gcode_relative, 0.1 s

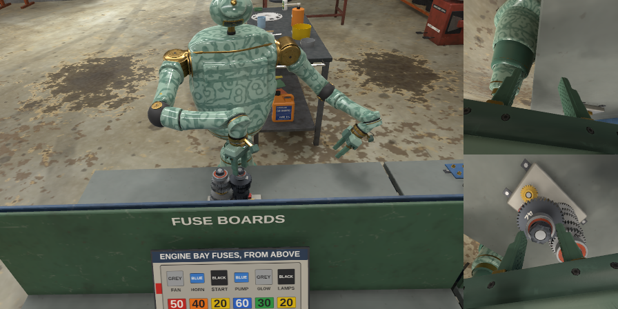R 465 -66 231, 0 1 -100, 68 -73 -1, 45. L 275 430 82, -15 -56 -81, 96 -27 1, 57. Base. Camera 1413 -235 1018, -79 12 -60, 18 98 -5

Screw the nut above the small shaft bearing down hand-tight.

T1 G91 G1 X-0.4 Y-0.1 Z0.8 A0.0 B0.0 C0.0 S5.3
